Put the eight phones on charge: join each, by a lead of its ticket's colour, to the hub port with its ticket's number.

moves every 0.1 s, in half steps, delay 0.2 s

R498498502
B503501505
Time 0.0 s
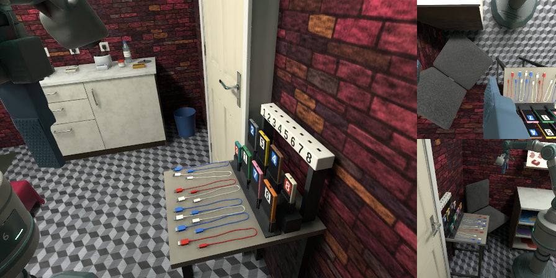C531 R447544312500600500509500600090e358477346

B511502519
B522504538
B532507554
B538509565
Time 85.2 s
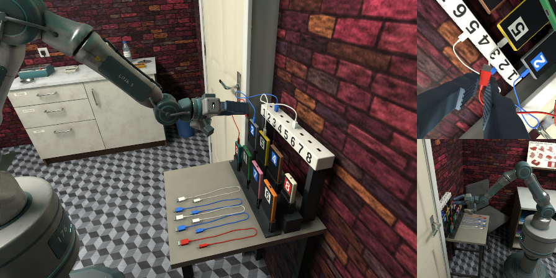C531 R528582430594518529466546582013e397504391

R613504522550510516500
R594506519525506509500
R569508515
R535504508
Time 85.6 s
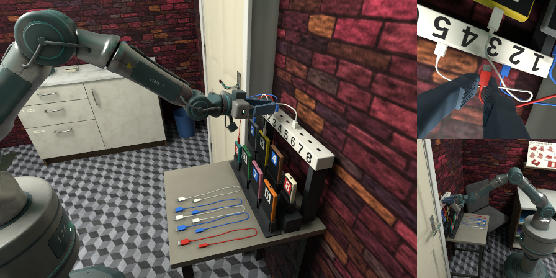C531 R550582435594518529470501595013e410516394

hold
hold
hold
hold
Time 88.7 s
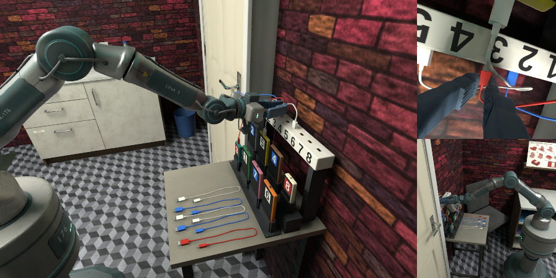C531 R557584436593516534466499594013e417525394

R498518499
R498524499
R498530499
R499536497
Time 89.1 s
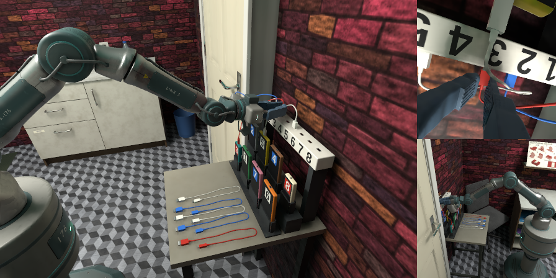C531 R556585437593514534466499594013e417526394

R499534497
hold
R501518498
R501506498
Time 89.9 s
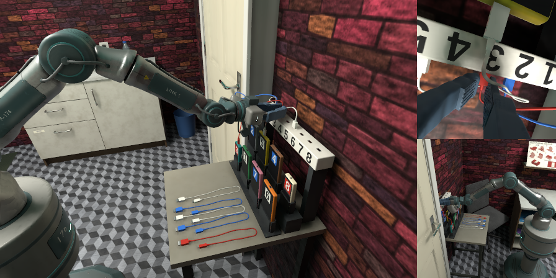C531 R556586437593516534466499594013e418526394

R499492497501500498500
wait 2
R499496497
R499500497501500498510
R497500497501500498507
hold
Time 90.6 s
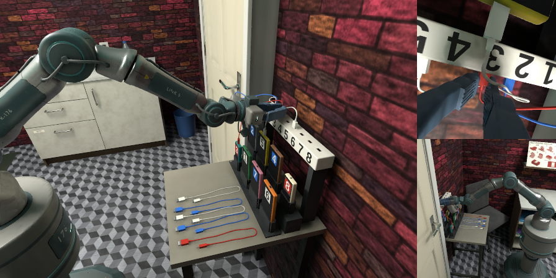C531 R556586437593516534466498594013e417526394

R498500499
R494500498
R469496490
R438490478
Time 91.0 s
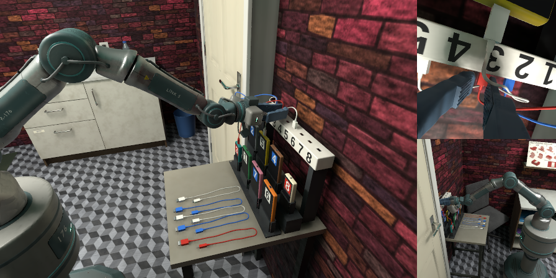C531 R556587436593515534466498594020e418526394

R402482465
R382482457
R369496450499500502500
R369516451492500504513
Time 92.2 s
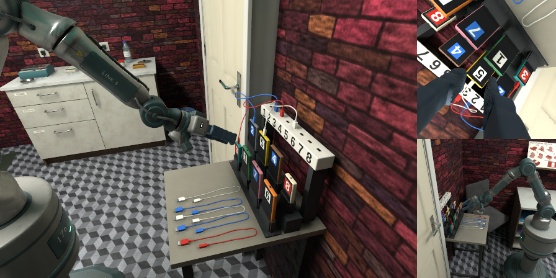C531 R508604417578559522446543572033e392499386

R437570473448452549500
R432572470452444554500
R430576466456436557500
R426578467466432562500
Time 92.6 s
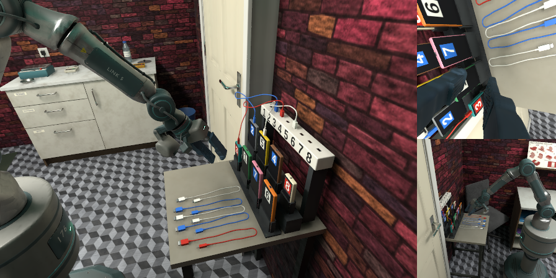C531 R496619411550586511416545531033e394501387

R428582468476436558500
R434588472486450548500
R447588476493466533500
R469576486498484516500
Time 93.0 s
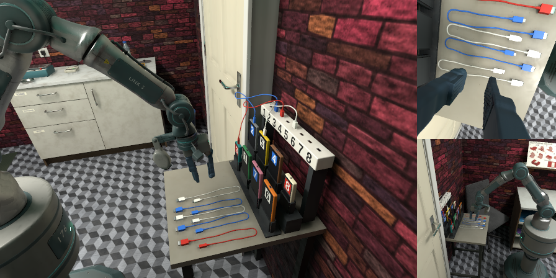C531 R482635405509600501402509481033e404509388

R487554494
R496526499
hold
hold
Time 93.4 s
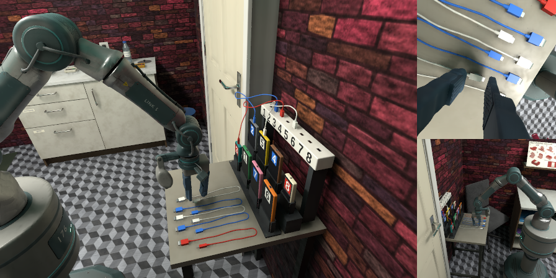C531 R475651401494600498406494466033e413518389

R499506504500504500500
R498514506500506500500
R499520504
R499516502
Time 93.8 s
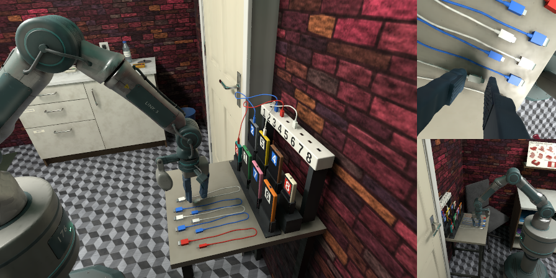C531 R475652402495600498406494467033e413519389

R498512499
R498508499
R498504499
R498504499500502500491
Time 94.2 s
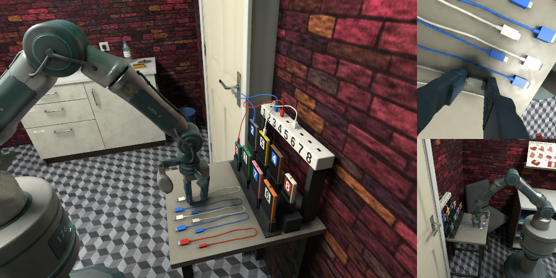C531 R475656402494600498405494469033e415521390

hold
hold
hold
R496502499
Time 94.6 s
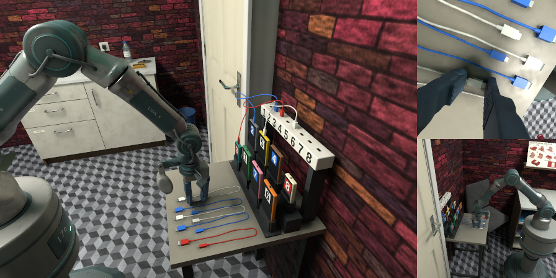C531 R475656402495600499405495470033e415521390

hold
R497500497500498500500
R497486482500490500500
R497472463500480500500
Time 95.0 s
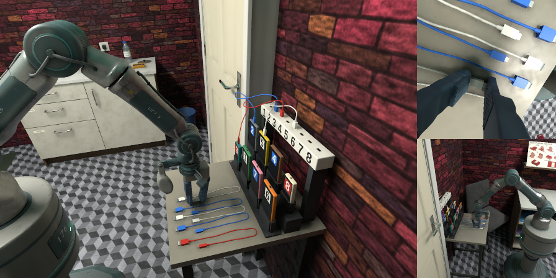C531 R475656402495600498405495470026e415521390

R498472435500472500500
R497488421499470502500
R497502441499478502500
R494508474500488500500
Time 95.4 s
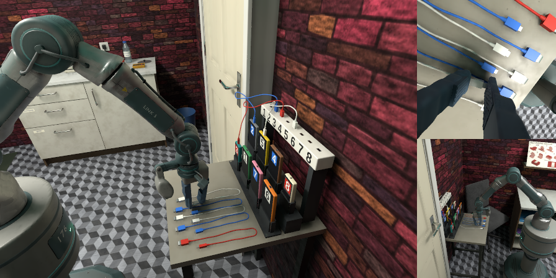C531 R475653391495600498411495454026e414518384

R493506496
R496502500498498499506
hold
R499498502500500500500
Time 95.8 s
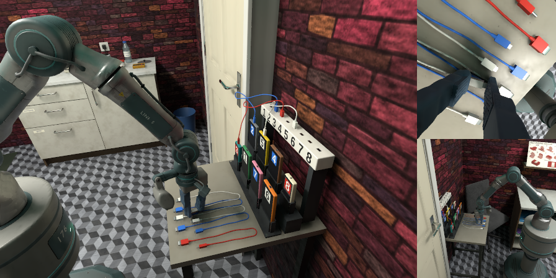C531 R474654388495600497414495449026e414518382

hold
R499494502500502500500
R502482504500512500500
R505470508502528501500
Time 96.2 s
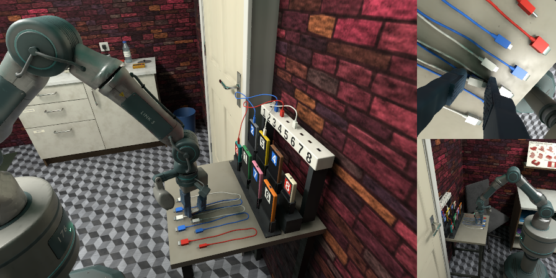C531 R474654388495600497414494449033e414519382

R507474508501556503500
R506488510502580505500
R508498512502594507500
R510498512501596506500
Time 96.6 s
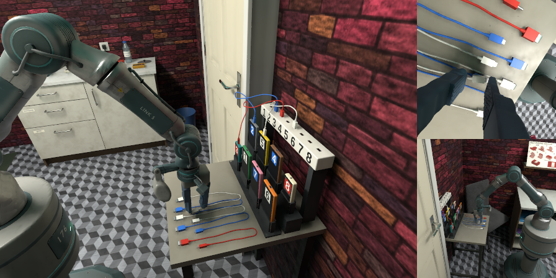C531 R476650389493600499404493474033e413517382

R510496510502598506500
R509496511503596506489
R509498510502594506500
R510498511500588504500
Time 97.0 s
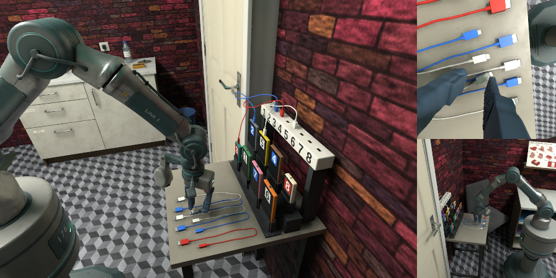C531 R478650392491599506409489539033e415520381

R507498510501578504500
R505498509503564503500
R503498505502538501500
hold
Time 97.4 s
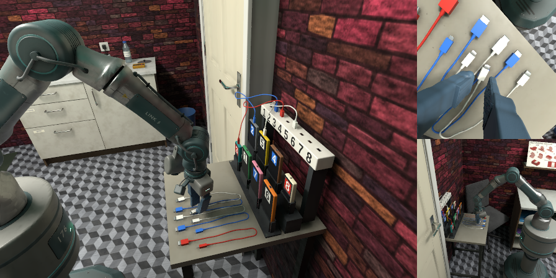C531 R480650394493599512450486585022e416520380

hold
hold
R498498499500500500500
R498500499500502500500
R498508496500512500500
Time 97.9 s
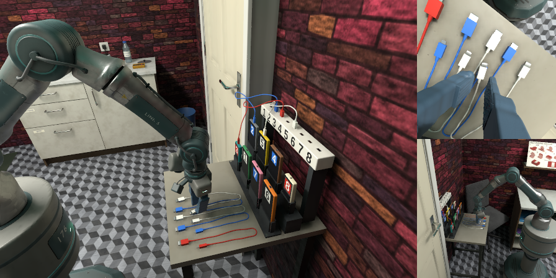C531 R480650394493599513455485588022e416520380

R497518496502520501500
R497524496502518501500
R499522497
R498518499
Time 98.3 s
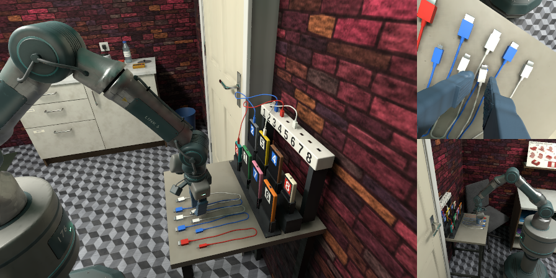C531 R480654393494599514465484592022e417522379

R498514499
R497508501
hold
R497506501502500501479
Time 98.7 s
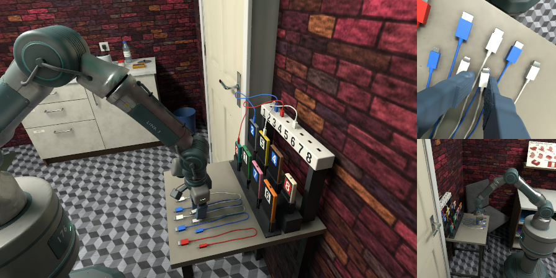C531 R481656393495599514465485593021e418523379

hold
hold
hold
hold
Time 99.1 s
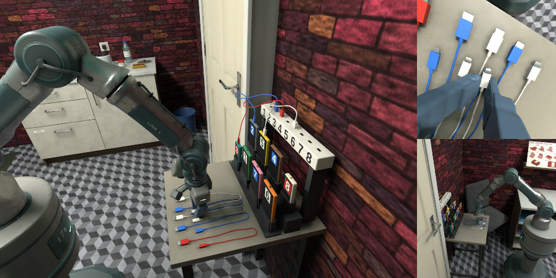C531 R481656393495599514465485593010e418523379

hold
R506478507498498499500
R515454511496490498500
R525442517493460491500
R525452522492428488500
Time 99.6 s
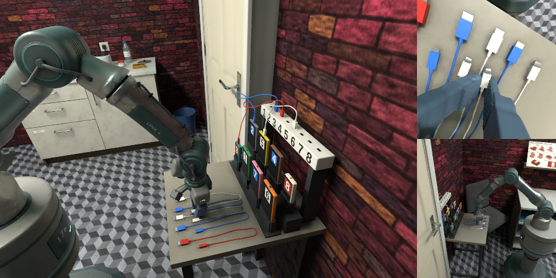C531 R481656393494599514465484592010e418523379

R522462526492406486500
R521468526491404486500
R522458532489414477500
R527448539487432463500
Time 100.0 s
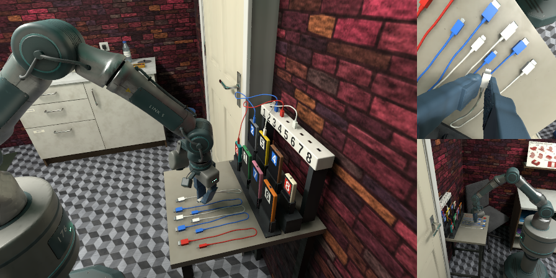C531 R486646397497600508429492570010e415520383

R528438546496456439500
R527436550508474419500
R522432549519484410500
R520432550524488411500
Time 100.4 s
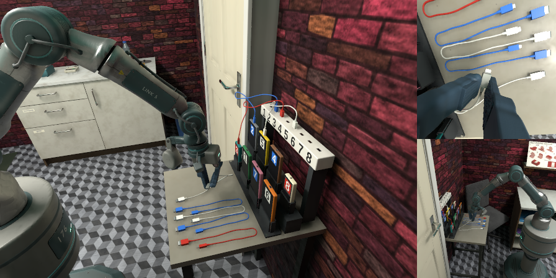C531 R492637405519598503406518529010e407512388

R523432547529490412500
R526430546535490413500
R533430540546494417500
R545432527560498424500
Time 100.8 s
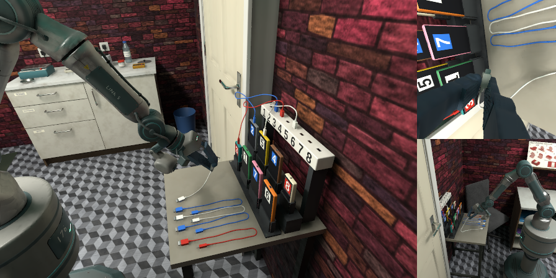C531 R497624415571568519429566526010e397503388

R551444517575502444500
R553458510586504473500
R550474508593504501500
R542488507595504523500
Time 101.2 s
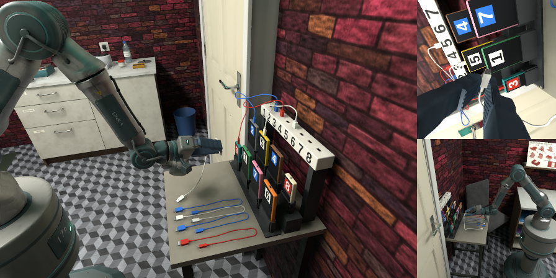C531 R505611422592516536466578553010e409514390

R542496507589502532500
R552500509579502531500
R561502511557502523500
R560506513529500512500
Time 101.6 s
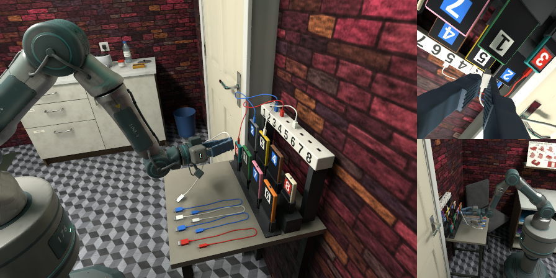C531 R515608424592501538462520590010e416523390

R545502509
R521500502
hold
hold
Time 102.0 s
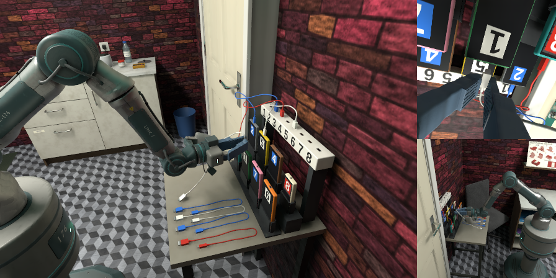C531 R526609426592501538462499592010e419527391

hold
hold
hold
R499498502
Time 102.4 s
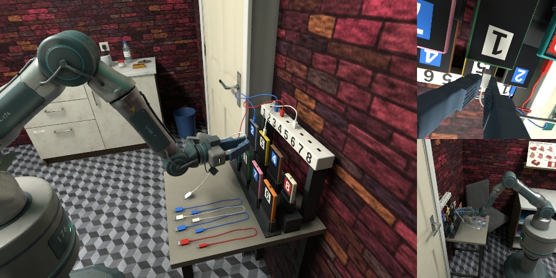C531 R526609426592501538462500592010e419527391

hold
hold
hold
hold
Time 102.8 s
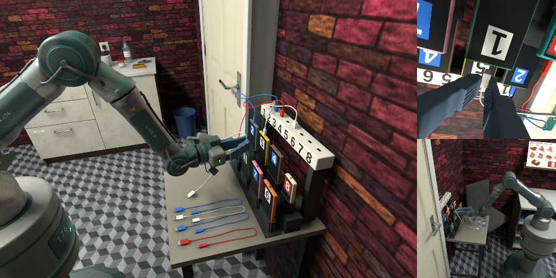C531 R527610426592501538462500592010e419527391

hold
hold
hold
R500498500502498494500
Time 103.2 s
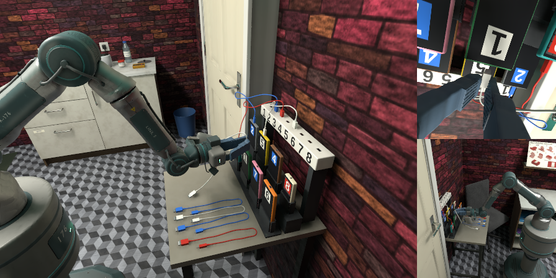C531 R527610426592501538462500592010e419527391

R502498501504498491500
R502502501503498493500
hold
R496500499
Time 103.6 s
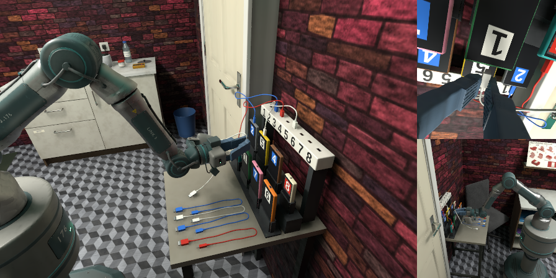C531 R527610426592498539461500592010e420529391

R496504499
R498508499
R500510500
R498514499
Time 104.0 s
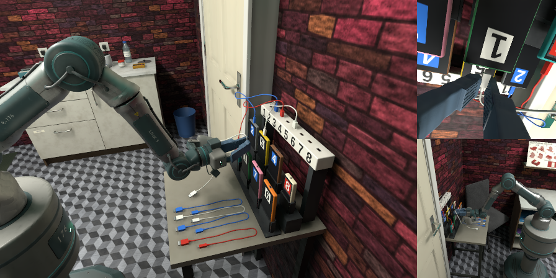C531 R527611426592496539460500592010e421531391

R498520499
R498524499
R498526499
R496526498
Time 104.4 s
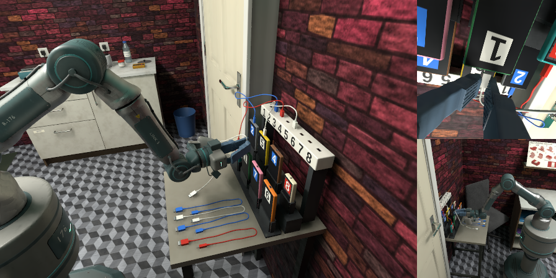C531 R527611426592495539460500592010e422532391

hold
R496514498
R496508498
R496504498
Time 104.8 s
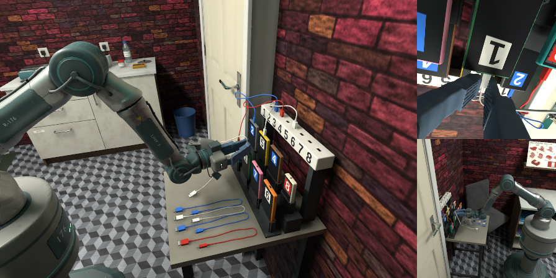C531 R527612426592495540460501592010e423533391

R494502498
hold
hold
hold
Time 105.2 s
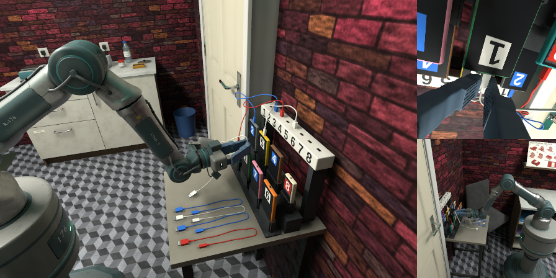C531 R527612426592496540460500592010e422532391

R498498499
R498496499500500500510
hold
hold
hold
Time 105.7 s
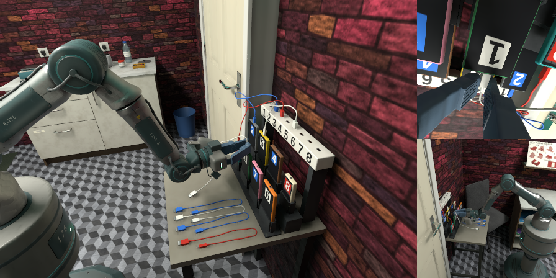C531 R527612426592496540460500592020e422532391

R493496497
R468496489
R438496477499500502503
R402500464498502506500
R380508460497506512500
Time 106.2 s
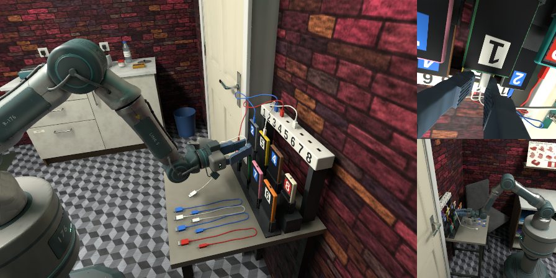C531 R523612425592496540460500592020e421529390

R372536470488516536500
R379558487480524559500
R398558498480526561500
R423546500485520550500
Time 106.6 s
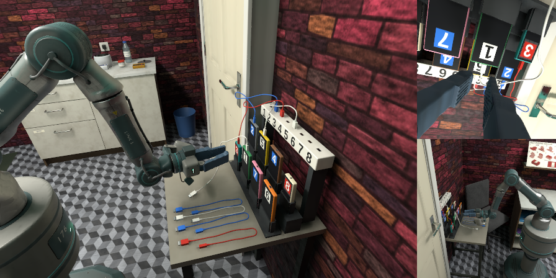C531 R504615418593508535465499594023e414520390

R457528499493512529500
hold
hold
hold
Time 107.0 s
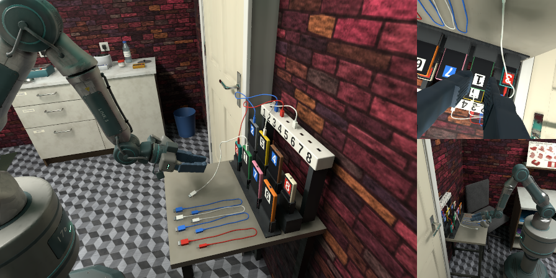C531 R488625418589541520478499598023e401508395

hold
R495506497493498517500
R493518495485496534500
R488528491481492553500
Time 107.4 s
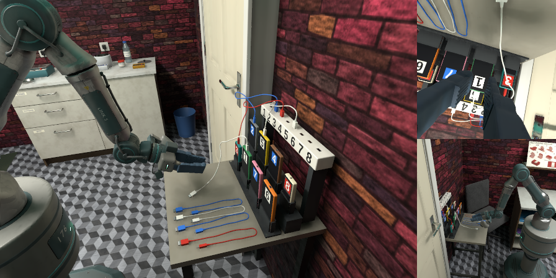C531 R488625418589542519479499598023e401508395

R482538488478490567500
R479538486478486577500
R474538489481482584500
R473538487486478586500
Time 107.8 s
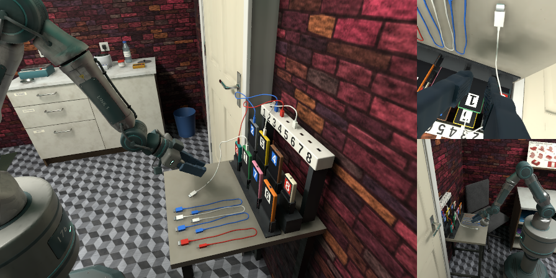C531 R486632416565574515473504596023e396503391

R472538488491476583500
R473544492498478572500
R475552493501482557500
R479554497501490534500
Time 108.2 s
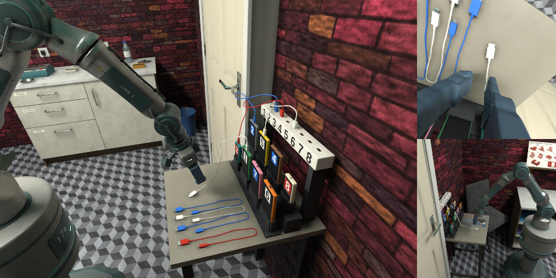C531 R482639415520597514460495592023e403509389

R487548502
R493530505
hold
hold
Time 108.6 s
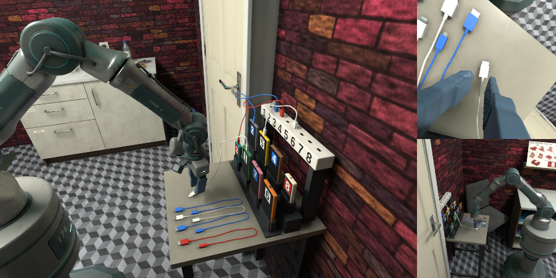C531 R478650414492599514455484588023e415521390

hold
R495508501504488500500
R491518504508478502500
R491524504508482502500
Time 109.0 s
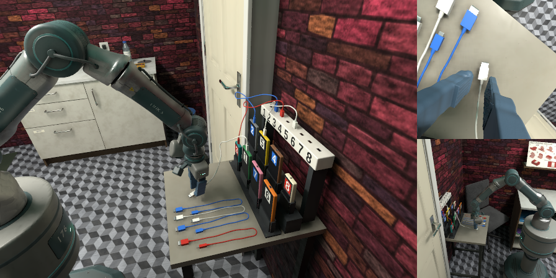C531 R478651414492599514455484588023e415522390

R493518503503492502500
R494510501
R497504500
R500502497
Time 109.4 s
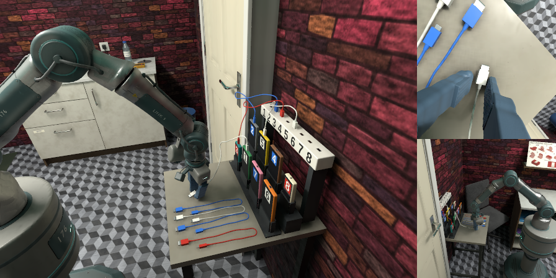C531 R477655415489598517447479582023e417524390

R501500496
R501502496
R500504497
hold
